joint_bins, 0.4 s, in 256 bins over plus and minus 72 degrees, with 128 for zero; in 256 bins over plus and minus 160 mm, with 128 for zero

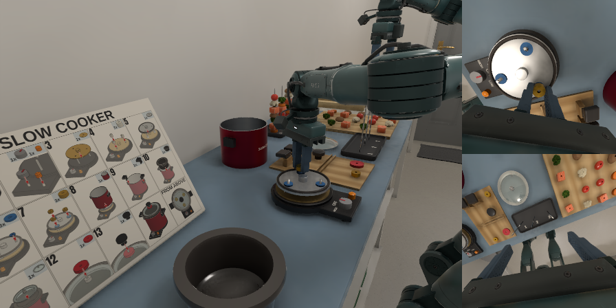R joints 111 27 -87 99 -69 99 -106, 415 -73 287, 0 0 -100, 0 -100 0, 110. L joints 87 67 -96 104 86 -82 108, 436 342 72, 0 1 -100, 94 -34 0, 22. Torso joints 410. Base. Camera 74 949 399, 66 -65 -38, -71 -70 -4

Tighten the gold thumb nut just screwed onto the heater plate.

129 128 128 127 129 129 128 255 132 129 124 129 129 129 42 41 125 128 128 128
